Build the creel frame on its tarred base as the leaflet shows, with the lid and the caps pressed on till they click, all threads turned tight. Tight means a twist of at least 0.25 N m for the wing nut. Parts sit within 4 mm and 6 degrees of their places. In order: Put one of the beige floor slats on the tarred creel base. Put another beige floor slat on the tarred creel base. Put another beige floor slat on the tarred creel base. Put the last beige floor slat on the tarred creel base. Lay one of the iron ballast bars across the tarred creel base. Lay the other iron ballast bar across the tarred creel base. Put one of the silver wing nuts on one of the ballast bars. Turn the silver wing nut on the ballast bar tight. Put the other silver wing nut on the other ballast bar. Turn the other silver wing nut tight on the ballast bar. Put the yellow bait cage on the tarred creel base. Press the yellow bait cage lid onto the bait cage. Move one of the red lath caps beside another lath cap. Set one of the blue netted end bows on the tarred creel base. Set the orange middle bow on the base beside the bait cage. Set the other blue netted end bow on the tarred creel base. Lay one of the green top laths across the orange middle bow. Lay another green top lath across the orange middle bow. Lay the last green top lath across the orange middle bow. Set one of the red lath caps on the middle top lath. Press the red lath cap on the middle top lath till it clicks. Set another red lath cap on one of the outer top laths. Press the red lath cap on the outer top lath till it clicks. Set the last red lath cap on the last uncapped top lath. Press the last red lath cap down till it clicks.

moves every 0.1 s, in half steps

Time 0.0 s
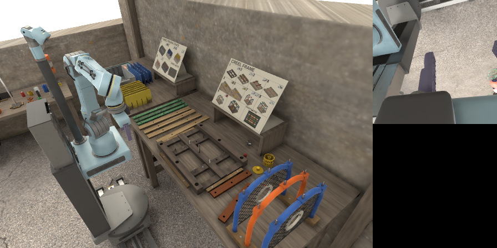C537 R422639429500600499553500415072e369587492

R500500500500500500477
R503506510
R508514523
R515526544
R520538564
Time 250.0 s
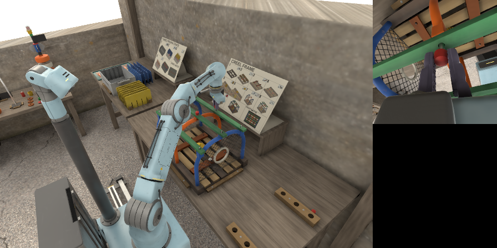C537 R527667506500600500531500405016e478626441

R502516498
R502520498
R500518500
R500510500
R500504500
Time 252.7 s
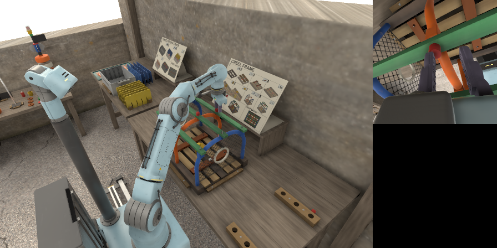C537 R529667502501600502531501405032e477622438

R498530500
R498520500
R498508500
R498498500
R498494500
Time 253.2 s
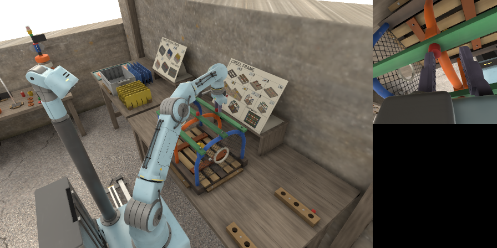C537 R529667502500600501531500405032e478623439

R500494500
hold
hold
hold
hold
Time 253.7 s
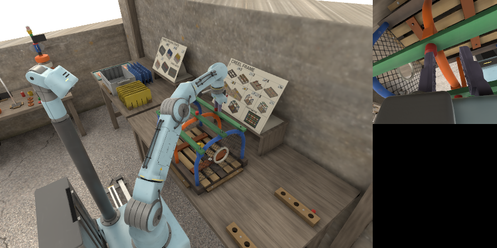C537 R529666502500600500531500405032e478623439

hold
hold
hold
hold
hold
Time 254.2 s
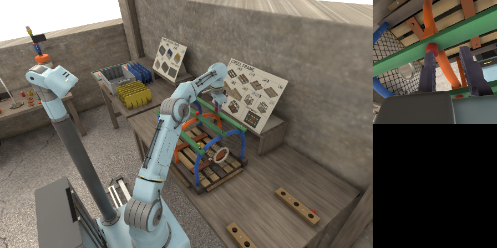C537 R529666502500600500531500405032e478623439

R500482500
R508466497
R535472480500498500500
R565490464500496500500
R581514451500494500500
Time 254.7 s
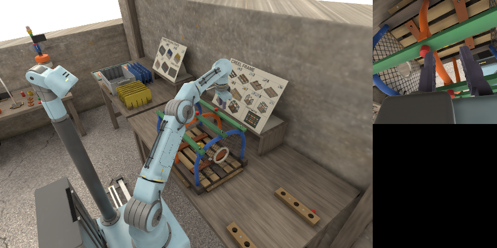C537 R536660498500600500532500405032e484625437

R583532445500492500500
R582542441500492500500
R578546439502494500500e531498479
R575546436502494500500
R575546434500492500500
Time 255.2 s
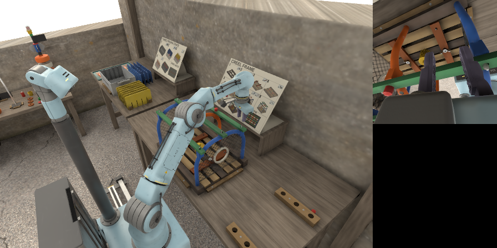C537 R558671481500600500539500408032e494625431

R574548432500492500500
R571548432500494498500
R568544431500494498500
R570546427500492500500
R568548427500492500500
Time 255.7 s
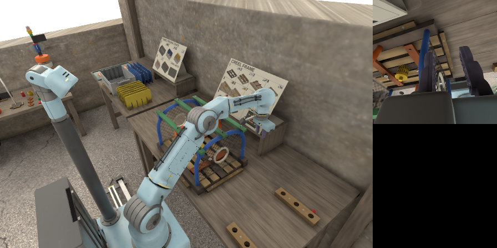C537 R577684462500600500546500411032e506628423

R565546425500494500500
R563544425500494500500
R565544421500492498500
R561542422500492498500
R560542418500494500500
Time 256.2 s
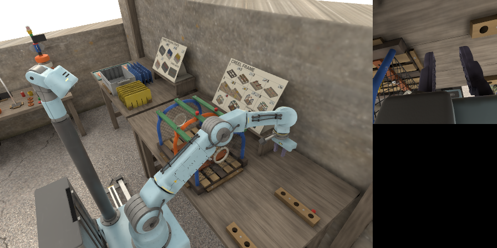C537 R595697440500600500552500415032e519635413

R560542418500496500500
R558542416
R554540415
R553540411
R549540411
